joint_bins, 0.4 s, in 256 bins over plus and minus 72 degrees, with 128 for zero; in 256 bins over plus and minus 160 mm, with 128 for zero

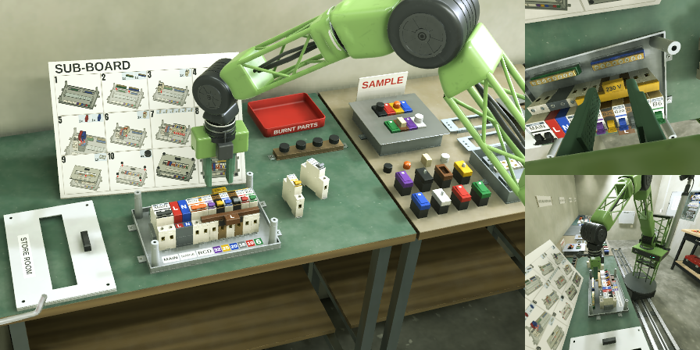R joints -6 42 86 0 51 44, 941 88 87, 0 0 -100, -62 -78 0, 36. Torso joints 566. Base. Camera 176 1213 1165, 40 -68 -61, -84 -54 5

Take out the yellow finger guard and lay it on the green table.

128 128 128 128 127 128 89 128 128 128 128
